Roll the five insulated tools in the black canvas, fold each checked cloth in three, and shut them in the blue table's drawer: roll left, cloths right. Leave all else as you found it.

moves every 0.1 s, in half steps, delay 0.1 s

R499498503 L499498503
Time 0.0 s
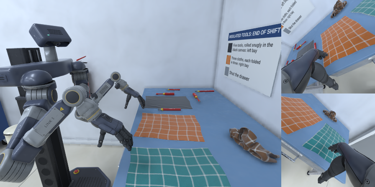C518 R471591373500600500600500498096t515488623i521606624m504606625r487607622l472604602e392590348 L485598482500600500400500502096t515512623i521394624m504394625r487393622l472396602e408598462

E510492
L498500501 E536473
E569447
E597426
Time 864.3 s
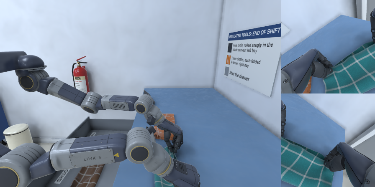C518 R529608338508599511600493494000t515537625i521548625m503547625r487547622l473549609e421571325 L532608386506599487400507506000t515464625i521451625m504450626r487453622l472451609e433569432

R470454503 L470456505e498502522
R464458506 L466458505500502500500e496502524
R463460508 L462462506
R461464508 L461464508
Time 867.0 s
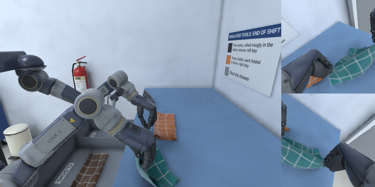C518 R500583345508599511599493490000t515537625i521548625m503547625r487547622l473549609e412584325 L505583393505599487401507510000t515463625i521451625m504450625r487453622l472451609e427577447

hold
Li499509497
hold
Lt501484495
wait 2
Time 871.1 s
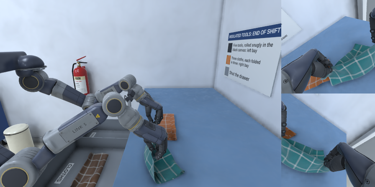C518 R511591362507599512600494494000t515537625i521548625m503547625r487547622l473549609e416579332 L514591410506599487400507506000t515462625i522450626m504450626r487453622l472451609e424578453

R515518511 L513518511
R511512507 L509512505502498498500i498510496
R506506503 L504506502t501484495
R502502500 L500502500
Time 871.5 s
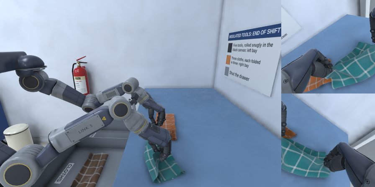C518 R515595365507599512600493494000t515537625i521548625m503547625r487547622l473549609e417578334 L517595412507599488400507505000t515462625i522450626m503451626r487453622l472451609e424578453

L498500500500500500500
Li498511496
hold
hold
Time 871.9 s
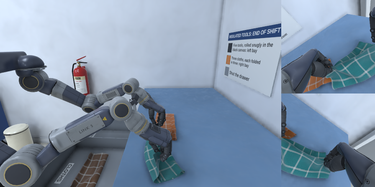C518 R515595365508599512600493494000t515537625i521548625m503547625r487547622l473549609e417577334 L518595412507599487400507505000t515462625i522450626m503450626r487453622l472451609e424579453

hold
hold
R498498496
hold
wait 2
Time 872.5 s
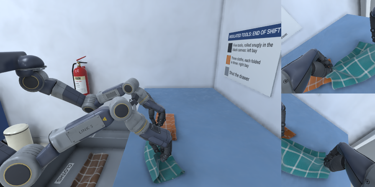C518 R515595364508599512600493494000t515537625i521548625m503547625r487547622l473549609e417577334 L518595412507599487400507505000t515462625i522450626m503450626r487453622l472451609e424579453

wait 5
R500502500500498500500 L498500500
R502504504500496500500 L500502502500498500500
R507506505500496500500 L501506506500496500500
R511508507500496500500 L501508508500494500500
R513514509500494500500 L503510510500494500500
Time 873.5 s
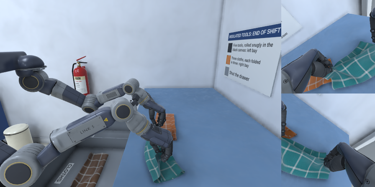C518 R516596365507599512600493496000t515537625i521548625m503547625r487547622l473549609e418576334 L518596413507599487400507504000t515462625i522450626m503450626r487453622l472451609e424579453

R515516511500492500500 L503512512500492500500
R517516510500492498500 L503514512500492500500
R515516512502492498500 L503514510500492500500
R515516511502492500500 L503512510500492500500
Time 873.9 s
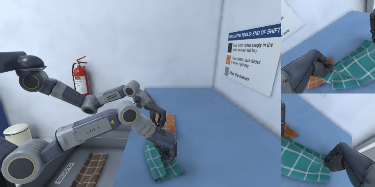C518 R520600367507599512600493502000t515537625i521548625m503547625r487547622l473549609e419573335 L519599416507599488400507498000t515462625i522450626m503450626r487453622l472451609e423580453

R515518509500494500500 L503512508500492500500
R513518511500494498500 L503512508502494500500e500496502
R513518511500494498500 L503512508502494498500
R513518509500494500500 L505510510500494498500
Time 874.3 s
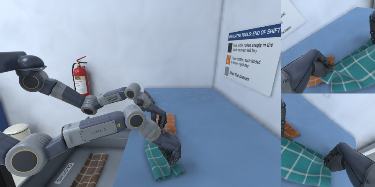C518 R524604370506599512600493507000t515537625i521548625m503547625r487547622l473549609e421569337 L520602418507599488400507493000t515462625i522450626m503450626r487453622l472451609e423580453

R511520509500494500500 L503512506500494500500
R511518507500494498500 L502508504500494500500
R509514505 L502508504500496500500
R504510504502496500500 L500506502500496500500
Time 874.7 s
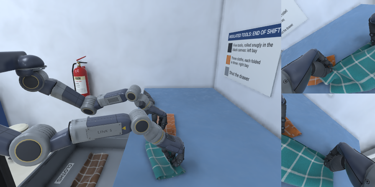C518 R527609372505599512599493512000t515538624i521548625m503547625r487547622l473549609e423563339 L522605420508599489401507488000t515462625i522450626m503450626r487453622l472451609e422581452

R500504502 L498502502
R496500500 L498500500
hold
hold
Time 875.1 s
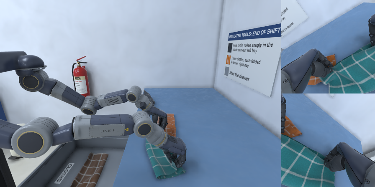C518 R529611373505599513599493514000t515538624i521548625m503547625r487547622l473549609e425559341 L522606420509599489401507486000t515462625i522450626m503450626r487453622l472451609e422581452

hold
hold
hold
R494498497
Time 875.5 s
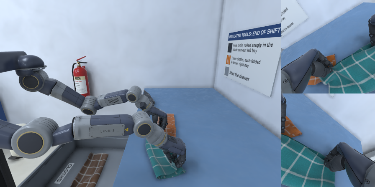C518 R529611373505599513599493514000t515538624i521548625m503547625r487547622l473549609e425559341 L522606420509599489401507486000t515462625i522450626m503450626r487453622l472451609e422581452

hold
hold
hold
R493496495 L500498496
R495496490 L499498492 B500500502
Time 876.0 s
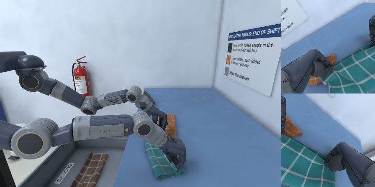C518 R529611373505599513599493514000t515538624i521548625m503547625r487547622l473549609e425559340 L522606420509599489401507486000t515462625i522450626m503450626r487453622l472451609e422581452

R494498483500502500500 L500498484500502500500 B500500506
R493498475500504500500 L502498476500504500500 B500500509
R493498469500506500500 L503498470500504500500 B500500511
R493498462500506500500 L505498465500506500500 B500500513
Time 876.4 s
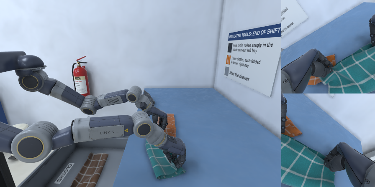C518 R528611373505599513599493514000t515538624i521548625m503547625r487547622l473549609e425562340 L522606420508599489401507486000t515462625i522450626m503450626r487453622l472451609e422580452

R493498456500506500500 L507496459500506498500 B500500515
R495498452500506500500 L507498453500508498500 B500500517
R493498448500508500500 L507498448500508500500 B500500520
R492498444498508500500 L508498446500508500500 B500500521
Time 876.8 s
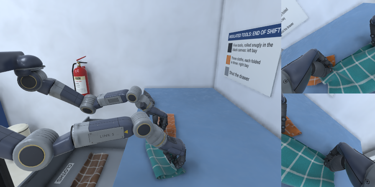C518 R528611372505599513599493514000t515538624i521548625m503547625r487547622l473549609e425568339 L522606419509599489401507487000t515462625i522450626m503450626r487453622l472451609e421578452

R493500442500508500500 L509498444500508500500 B500500522
R493498440500510500500 L507498442500510500500 B500500522
R493498438500510500500 L508496442500510498500 B500500522
R494498440500508500500 L509498442500508498500e519480472 B500500522
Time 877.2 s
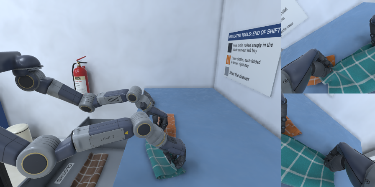C518 R528611372505599513599493513000t515538624i521548625m503547625r487547622l473549609e426574339 L522606419508599489401507487000t515462625i522450626m503450626r487453622l472451609e421575451

R492500442500508500500 L508498442500508500500 B500500523
R493498444500508500500 L507498444500508500500 B500500522
R494500445500508500500e496512472 L508498448500508500500 B500500520
R495498449500508500500 L507498452500508498500 B500500519
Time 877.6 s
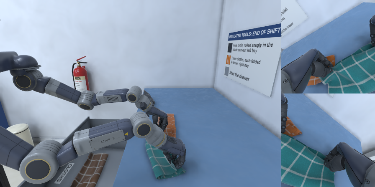C518 R528611372505599513599493514000t515538624i521548625m503547625r487547622l473549609e426578339 L522606419508599489401507486000t515462625i522450626m503450626r487453622l472451609e419572450

R495498455500508500500 L505498456500508498500 B500500517
R495498461500506500500 L505498462498506500500 B500500515
R494500467498504500500 L505498466498504500500 B500500513
R496498473500504500500 L502498472500504500500 B500500511
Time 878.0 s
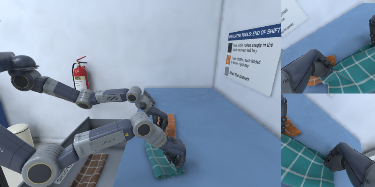C518 R528611372505599513599493513000t515538624i521548625m503547625r487547622l473549609e427581339 L522606419509599489401507487000t515462625i522450626m503450626r487453622l472451609e418569449

R497498479500504500500 L501498482 B500500508
R496498487 L500498488500502500500 B500500505
R497498493
hold
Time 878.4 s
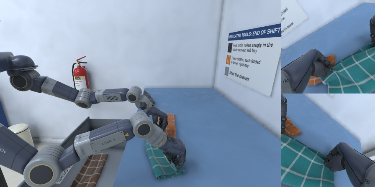C518 R528611372505599513599493514000t515538624i521548625m503547625r487547622l473549609e427583339 L522606419508599489401507486000t515462625i522450626m503450626r487453622l472451609e418568448

hold
hold
hold
R500498502
R500498502500498502500t501511497i500496498m501499499r500502500l499502500
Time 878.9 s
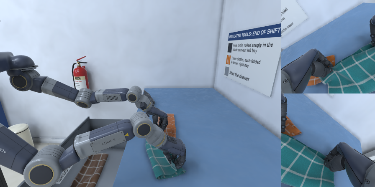C518 R528611372505599513599493514000t515538624i521548625m503547625r487547622l473549609e427583339 L522606419508599489401507486000t515462625i522450626m503450626r487453622l472451609e418568448

R501498504t500505499i501504501m501504500r500506500l499505500
R503496505498498502500t500497500i500510501m501511501r500509500l500511500
R503496505497498504500t500499500i500505500m500507500l500506500
R501496504497498504500t500492500i499511499m500511499r500508500l500507500
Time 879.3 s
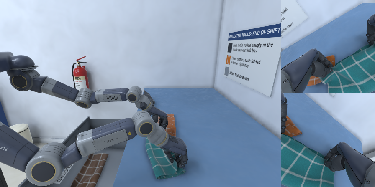C518 R529610373503599512599495515002t515538624i521555626m504555626r487554621l472557609e429581340 L522606419508599489401507486000t515462625i522450626m503450626r487453622l472451609e418568448

R502496502499498504500t500497500i500504499m500504499r500504500l500504500
R502496502500496502500t500493500i500507500m500507500r500508500l500508500
R502496502500496502500t500496500i500503500m500503500r500505500
R502496500497498504500t500494500i500506500m500506500r500507500l500507500
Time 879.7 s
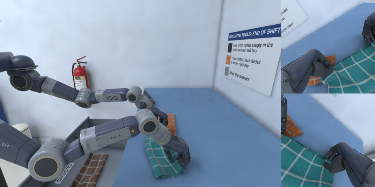C518 R530610373500599511598498518016t515532624i521563625m504563625r487563621l472564609e431578340 L522606419508599489401507486000t515462625i522450626m503450626r487453622l472451609e418568448

R502494500497498504500i500503500m500503500r500503500l500504500
R500496500497498504500t500495500i500505500m500505500r500505500l500505500
R500494500499500504500t500496500
R500494500499498504500t500495500i500505500m500505500r500505500l500505500
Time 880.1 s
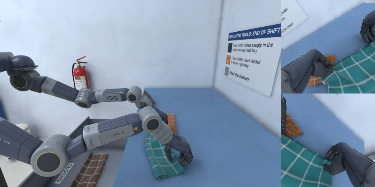C518 R531610373497600509598501519027t515526624i521568625m504568625r487569621l472571609e433574341 L522606419508599489401507486000t515462625i522450626m503450626r487453622l472451609e418568448

R500494500497498504500t500496500
R500494500497498504500t500495500i500505500m500505500r500505500l500505500
R500494500499498504500t500496500
R500492500499498504500t500496500i500504500m500504500r500504500l500504500
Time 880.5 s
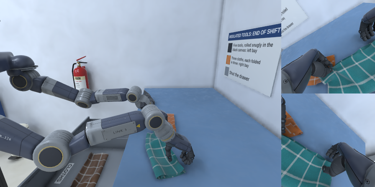C518 R532609373494599508598504520038t515520624i521574625m504574625r487574622l472577609e435571342 L522606419508599489401507486000t515462625i522450626m503450626r487453622l472451609e418568448

R498494498t500496500i500503500m500503500r500503500
R498494498498500502500
hold
hold
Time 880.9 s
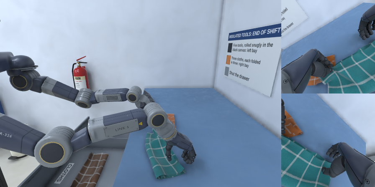C518 R532608373492599507598507521046t514516624i521577625m504577625r487578621l473579609e436568342 L522606419508599489401507486000t515462625i522450626m503450626r487453622l472451609e418568448

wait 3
R498498502
R497498504
hold
hold
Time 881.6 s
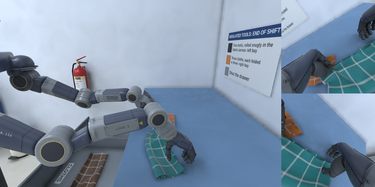C518 R532608374492599507598507521046t514516624i521577625m504577625r487578621l473579609e436567342 L522606419508599489401507486000t515462625i522450626m503450626r487453622l472451609e418568448

hold
R496506499
R494514499
R494516499498500498500
R494516499
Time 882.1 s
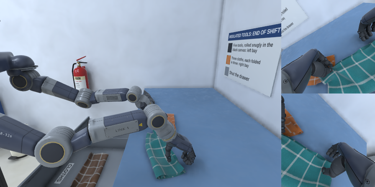C518 R532610373492599507598507521046t514516624i521577625m504577625r487578621l473579609e436568342 L522606419508599489401507486000t515462625i522450626m503450626r487453622l472451609e418568448

R492516499
R494514499498500498500
R496510499
hold
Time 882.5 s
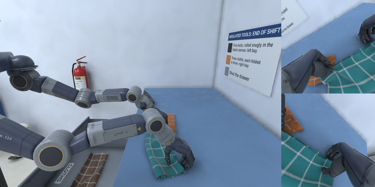C518 R531614373493600506598505521046t514516624i521577625m504577625r487578621l473579609e435571342 L522606419508599489401507486000t515462625i522450626m503450626r487453622l472451609e418568448

hold
Rm500500501
Rt501505500i500496500m500497501r500496500l500495500
R494500499t501506500m500496500r500495500l500494500
R492500499t500505500i500495500m500495500r500495500l500495500
R492500499t500504500i500496500m500495500r500495500l500495500
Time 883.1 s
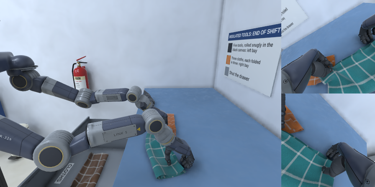C518 R531614373494600506598505521040t515520624i521574625m504575625r487574622l473575609e434571342 L522606419508599489401507486000t515462625i522450626m503450626r487453622l472451609e418568448

R492500499t500504500i500496500m500496500r500495500l500495500
R492500499t500504500i500496500m500496500r500495500l500495500
R492500499t500504500i500496500m500496500r500495500l500495500
R492500499t500504500i500496500m500496500r500495500l500495500
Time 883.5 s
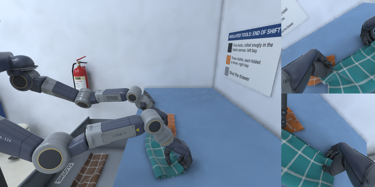C518 R530614373494600505598505521030t515524624i521569625m504569625r487568622l473569609e434573342 L522606419508599489401507486000t515462625i522450626m503450626r487453622l472451609e418568448

R492498499t500504500i500496500m500496500r500495500l500495500
R492498499t500505500i500496500m500496501r500495500l500495500
R492500499t500505500i500495500m500496500r500495500l500495500
R492500499t500505500i500495500m500495500r500495500l500495500
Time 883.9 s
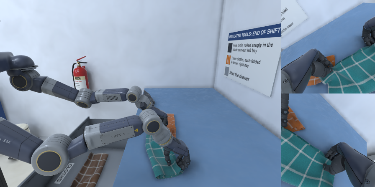C518 R529614373494600506598505521021t515529625i521564625m504564625r487562622l473563609e433574341 L522606419508599489401507486000t515462625i522450626m503450626r487453622l472451609e418568448

R492500499t500505500i500495500m500495500r500495500l500495500
Rt500506500i500495500m500495500r500495500l500495500
Rt500506500i500494500m500495500r500495500l500495500
Rt499507500i500494500m500495500r500495500l500495500
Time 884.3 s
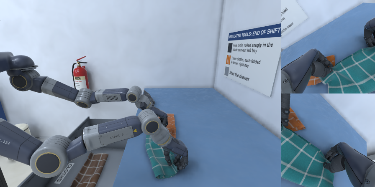C518 R528614373494600506598505521010t516534625i521559626m504558625r487555622l473556609e432575341 L522606419508599489401507486000t515462625i522450626m503450626r487453622l472451609e418568448

Rt499507499i500494500m500495500r500494500l500495500
Rt499509499i500493499m500494500r500495500l500496500 L498498500
Rt500509499i500493498m500494499
Rt500504499i500493498m500494499
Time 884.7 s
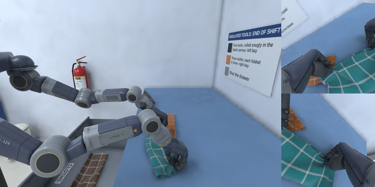C518 R528613373494600506598505521000t515538626i521553626m504553626r487549622l472550609e432575341 L522606419508599489401507486000t515462625i522450626m503450626r487453622l472451609e418568448

Rt500510496m500497498
Rt501517494i498490496m501496497
Rt501523492i498488496m501495497
hold
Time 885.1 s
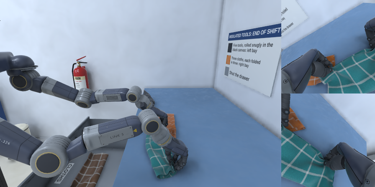C518 R528613373494600506598505521000t515538626i522552626m504551625r487548622l473549609e432575341 L522606419508599489401507486000t515462625i522450626m503450626r487453622l472451609e418568448

hold
R496498499 L496498499
R496496501 L496496499
R494490501 L496494501
R492484499 L494492501
R492480499 L492490501
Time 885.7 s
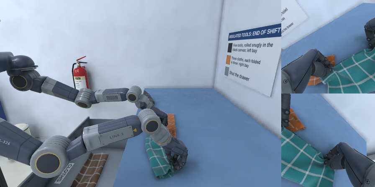C518 R528613373493600506598505521000t515540626i522553626m504551626r487547622l473549609e432575341 L522606419508599489401507486000t515462625i522450626m503450626r487453622l472451609e418568448

R492478499 L492490499
R492478499 L492490499
R492480499 L492490499
R492480499 L492490501
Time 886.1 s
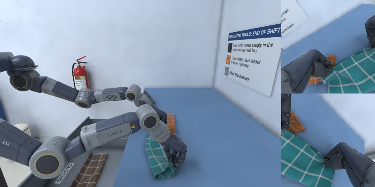C518 R527609372494600505598505521000t515540626i522553626m504551626r487547622l473549609e432576340 L521604419508599489401507486000t515462625i522450626m503450626r487453622l472451609e418568449

R492480499 L492492501
R494482499 L494492499
R494484499 L494494499
R496488499 L496494499
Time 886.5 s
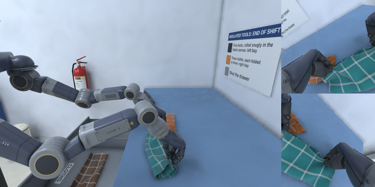C518 R525605372494600505598505521000t515540626i522553626m504551626r487547622l473549609e432576340 L520602419508599489401507486000t515462625i522450626m503450626r487453622l472451609e417569450

R496492499 L496496499
hold
hold
hold
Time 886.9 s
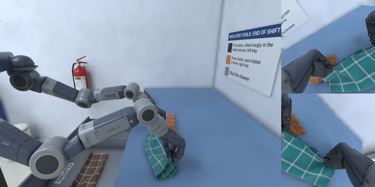C518 R525603372494600506598505521000t515540626i522553626m504551626r487547622l473549609e432575340 L520602419508599489401507486000t515462625i522450626m503450626r487453622l472451609e417569450

hold
hold
L496498501
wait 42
R496494499 L494496501
R492488499502500498500 L492492499
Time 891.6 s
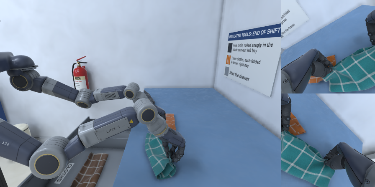C518 R525603372493600505598505521000t515540626i522553626m504551626r487547622l473549609e432575340 L520601419508599489401507486000t515462625i522450626m503450626r487453622l472451609e417569450

R489482496502502498500 L488486498500500502500
R487478496503504496500 L485482495
R485474495505504497500 L481478495500500502500
R481472495505504497500 L478476496499500504500
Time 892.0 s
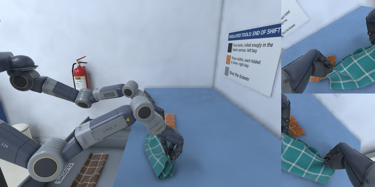C518 R523600371496600508598503519000t515540626i522553626m504551626r487547622l473549609e431577339 L517599418508599488401506486000t515462625i522450626m503450626r487453622l472451609e417569451

R481470495505506497500 L478474496499500504500
R480472497505506497500 L478474496499500504500
R480472499503504496500 L476474498499500504500
R480472499503502496500 L476474498
